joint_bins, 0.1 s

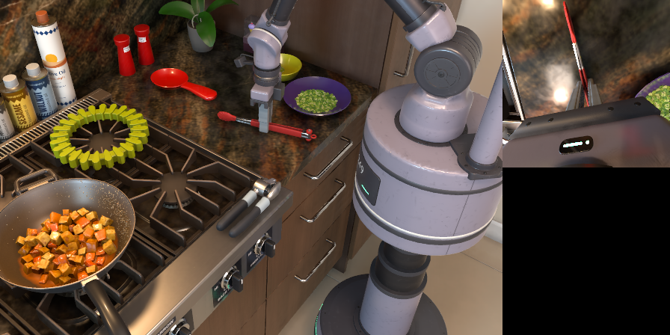R joints 36 43 115 -6 25 -15, 365 -244 927, 0 0 -100, -47 -88 0, 11. Torso joints 241. Camera 555 896 1809, -10 -74 -67, -99 13 0

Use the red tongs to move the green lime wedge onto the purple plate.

128 125 129 127 130 127 13 128
